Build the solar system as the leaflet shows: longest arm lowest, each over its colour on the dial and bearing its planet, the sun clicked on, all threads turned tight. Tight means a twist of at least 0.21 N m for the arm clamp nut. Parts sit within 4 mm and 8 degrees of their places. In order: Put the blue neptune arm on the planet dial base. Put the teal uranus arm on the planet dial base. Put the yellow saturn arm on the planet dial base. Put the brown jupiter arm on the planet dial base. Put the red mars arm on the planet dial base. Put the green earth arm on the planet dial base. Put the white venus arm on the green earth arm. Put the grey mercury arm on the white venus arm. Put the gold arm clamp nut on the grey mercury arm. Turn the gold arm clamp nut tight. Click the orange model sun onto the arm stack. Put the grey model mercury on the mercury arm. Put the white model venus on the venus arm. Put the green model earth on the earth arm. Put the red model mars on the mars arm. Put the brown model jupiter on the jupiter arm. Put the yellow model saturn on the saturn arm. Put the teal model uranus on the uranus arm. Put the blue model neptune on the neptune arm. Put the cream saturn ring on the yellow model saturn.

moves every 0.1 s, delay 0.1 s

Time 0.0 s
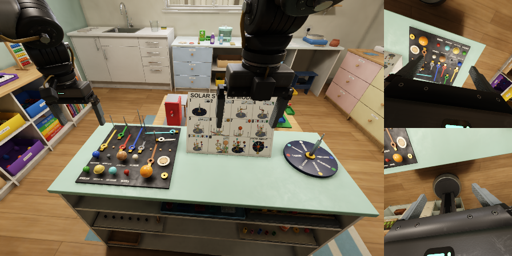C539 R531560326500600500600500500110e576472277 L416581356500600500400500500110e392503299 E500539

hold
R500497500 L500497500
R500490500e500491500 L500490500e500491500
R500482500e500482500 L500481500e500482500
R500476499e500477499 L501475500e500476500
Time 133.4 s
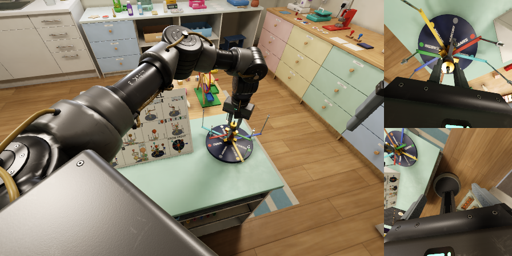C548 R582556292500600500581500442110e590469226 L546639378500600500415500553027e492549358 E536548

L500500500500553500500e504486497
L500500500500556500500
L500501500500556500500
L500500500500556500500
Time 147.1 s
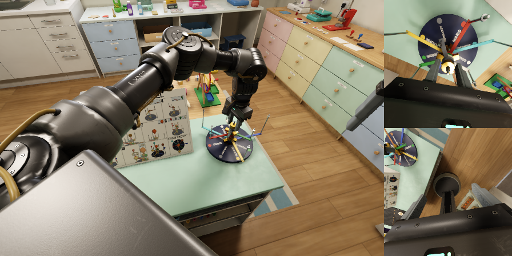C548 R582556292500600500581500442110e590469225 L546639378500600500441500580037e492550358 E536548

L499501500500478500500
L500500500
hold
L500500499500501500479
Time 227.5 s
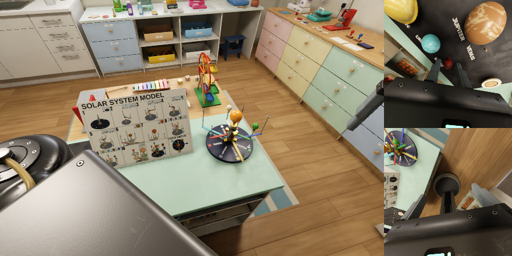C548 R582556292500600500581500442110e591469226 L353664285523597488546500589034e358550257 E536548

hold
L500500500
L500500500500500500476
hold
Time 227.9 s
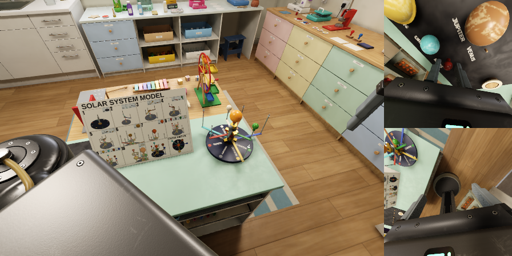C548 R582556292500600500581500442110e591469226 L353664285523597488546500589034e358551257 E536548

hold
hold
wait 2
L500496500
L500492500
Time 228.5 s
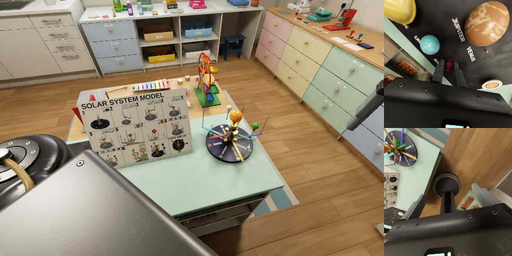C548 R582556292500600500581500442110e591469226 L353664285523597488546500589020e358551257 E536548

L501486501
L504481504
L512477512
L520476522e500486502
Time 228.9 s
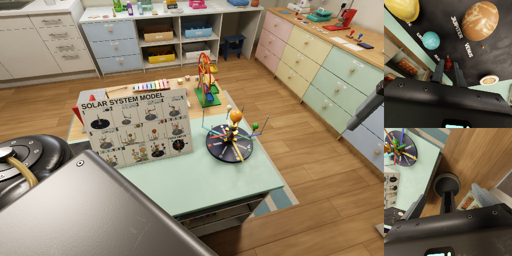C548 R582556292500600500581500442110e591469226 L354659286523597488546500589020e358547256 E536548

L530477534e499492511
L538479542500500500500
L544481546501500501500
L547481548
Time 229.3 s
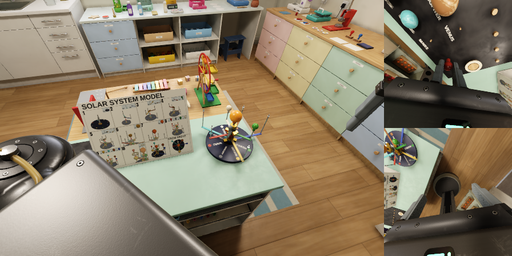C548 R582556292500600500581500442110e591469226 L365650298522597488546500589020e358542261 E536548

L549481547501500501500e498502535
L550482546501500501500e499506539
L551484544502500501500
L552488542502500502500
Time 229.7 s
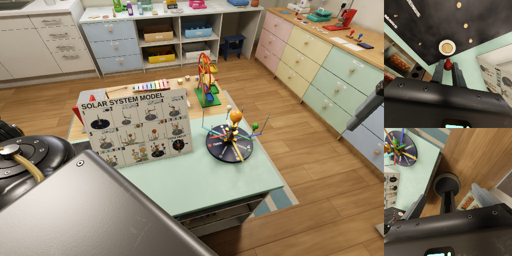C548 R582556292500600500581500442110e591469226 L385642318520597490546500589020e357542275 E536548

L555492540
L558495539501500501500e513515561
L560498536501500501500
L561499534
